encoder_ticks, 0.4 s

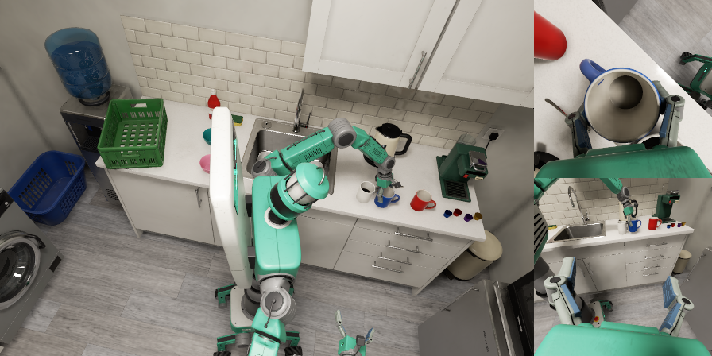R joints 111 118 70 139 -31 -49 128, 295 -329 242, 37 90 -23, 86 -42 -28, 116. L joints 124 11 0 77 23 -37 102, 655 308 79, 24 -30 -92, -78 -63 0, 82. Torso joints 377. Base. Camera -106 -665 1467, 9 62 -78, 100 -8 5
3314,3387,2850,3633,1693,1493,3507,116,3455,2169,2050,2925,2308,1628,3212,82,377,0,0,2048

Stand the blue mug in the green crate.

3314,3388,2850,3633,1693,1492,3506,116,3561,2136,2040,2957,2289,1569,3280,72,377,0,0,2048
